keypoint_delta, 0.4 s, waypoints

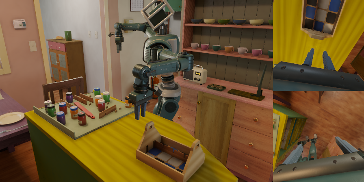R -159 323 1945, 0 100 0, 10 0 100, 110. L 11 447 892, -3 100 3, -68 0 -74, 30. Base. Camera 624, 0 34 94, 100 1 0

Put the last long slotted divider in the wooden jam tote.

R500500500 L374516576491499507492500506 B500500500
